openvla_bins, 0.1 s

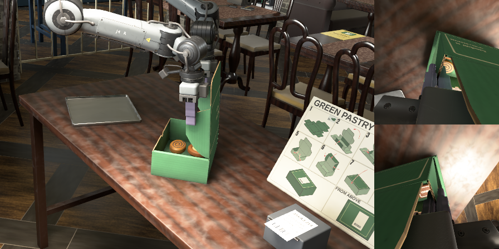R 13 -14 1355, 0 91 41, -26 40 -88, 6. L 53 -105 1558, 0 91 42, -9 42 -90, 7. Base. Camera 1545, 9 -90 -43

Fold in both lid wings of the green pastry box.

126 129 128 127 131 123 10 125 130 130 126 133 115 32 128 128 128
